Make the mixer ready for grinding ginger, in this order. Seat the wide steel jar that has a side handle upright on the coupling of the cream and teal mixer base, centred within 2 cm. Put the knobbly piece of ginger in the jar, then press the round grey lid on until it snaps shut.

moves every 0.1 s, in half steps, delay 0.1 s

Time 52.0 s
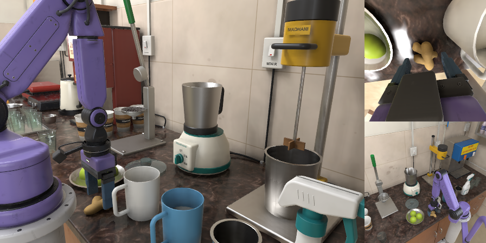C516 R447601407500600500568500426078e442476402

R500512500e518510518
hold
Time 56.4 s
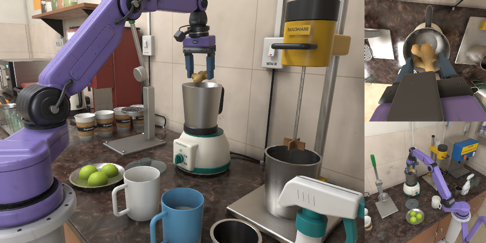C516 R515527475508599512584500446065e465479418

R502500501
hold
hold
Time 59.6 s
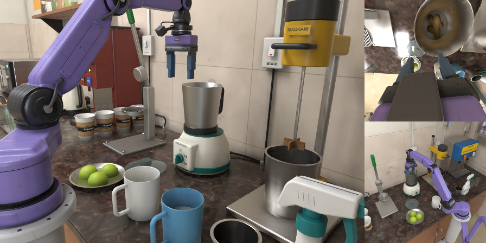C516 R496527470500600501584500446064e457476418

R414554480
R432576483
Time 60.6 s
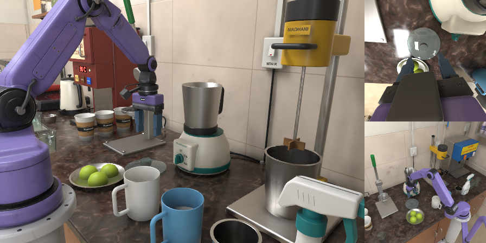C516 R472575465500600500584500446064e442477417

R490562497
R492544498
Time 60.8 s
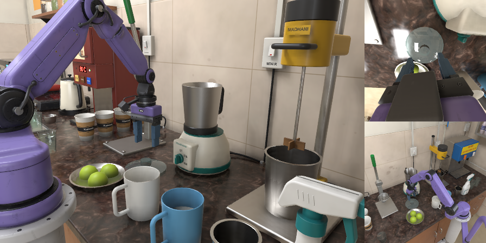C516 R470583464500600500584500446064e443481420

R494530499
R497518501
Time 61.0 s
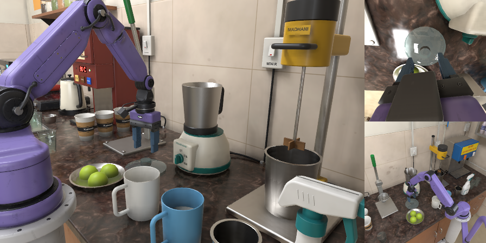C516 R470587464500600500584500446064e444483422

R500508500
R500504500
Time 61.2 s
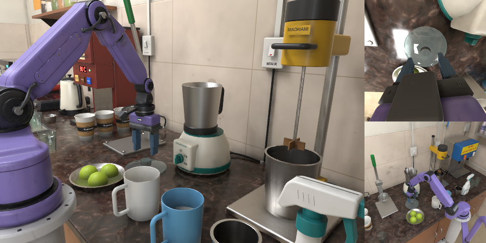C516 R469589464500600500584500446064e444484423

hold
hold
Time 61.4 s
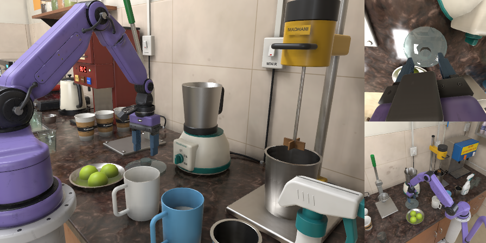C516 R469589464500600500584500446064e444485423

hold
R500522500500500500497
R501544498
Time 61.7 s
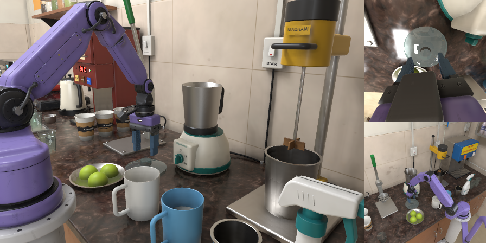C516 R469589464500600500584500446064e444485423

R501546498
R500538500
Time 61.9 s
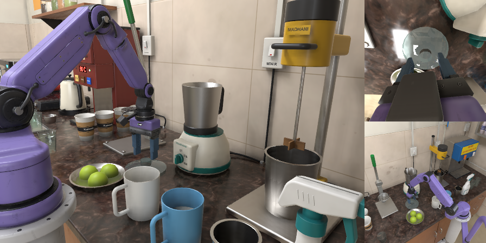C516 R469594464500600500584500446064e445487425

R500524500
R500510500
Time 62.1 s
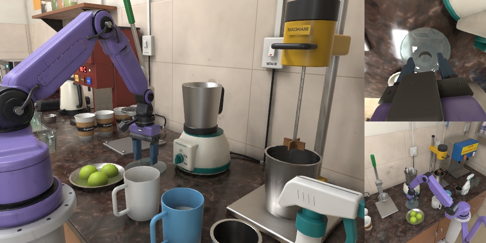C516 R469598464500600500584500446061e447490426

hold
hold
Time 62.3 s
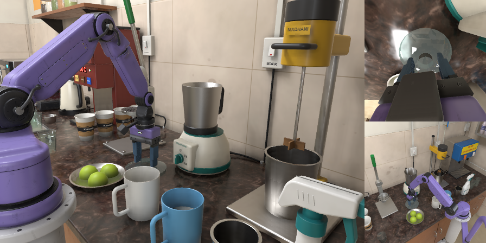C516 R469600464500600500584500446061e447491427

R500500500500500500460
R500500500500500500460
R500500500500500500460
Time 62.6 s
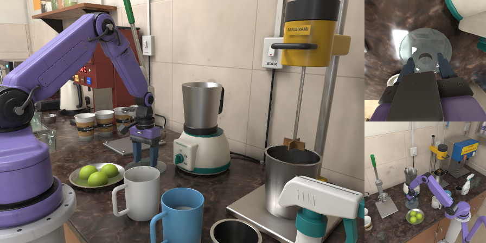C516 R469600464500600500584500446061e447491427

R500500500500500500460
R500500500500500500490
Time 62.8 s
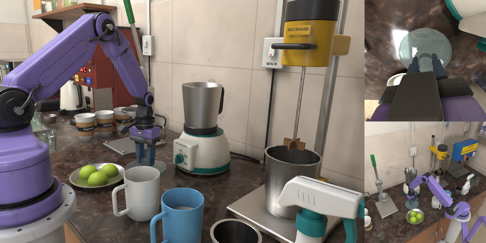C516 R469600464500600500584500446035e447491427

R500500500500500500490
R500500500500500500490
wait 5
R504474502
R506444501
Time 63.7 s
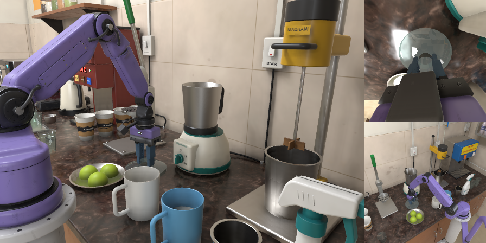C516 R469600464500600500584500446035e447491427

R504418502
R500404500
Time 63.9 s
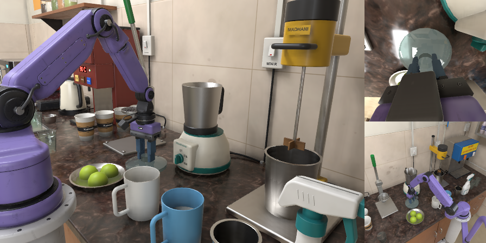C516 R470594464500600501584500446035e446487425

R498396499
R500396500e473460461
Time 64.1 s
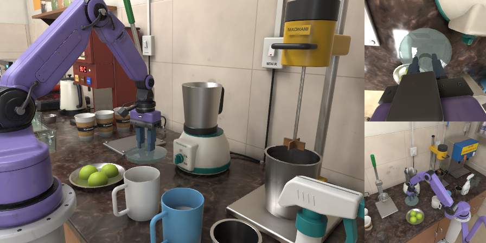C516 R470583464500600501584500446035e444481421

R504396502
R508396502
